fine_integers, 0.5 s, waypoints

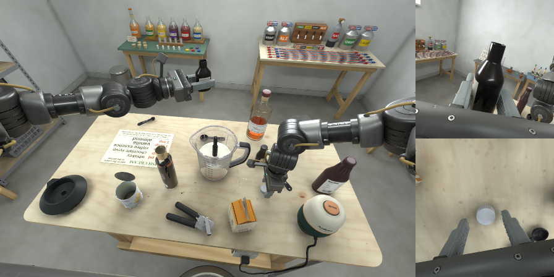R 470 -196 30, 0 0 -100, 100 0 0, 56. L 648 49 384, 42 -91 0, -91 -42 1, 34. Base. Head 5 49. Camera 128 7 692, 66 6 -75, 9 -100 0
47047,-19623,3031,-22230,-22165,70,5559,64846,4852,38362,15216,-9660,15119,3367,0,0,0,861,8490

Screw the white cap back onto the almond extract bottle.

47067,-19623,1310,-22244,-22169,25,5559,64837,4871,38378,15209,-9659,15121,2612,2,0,-3,861,8487
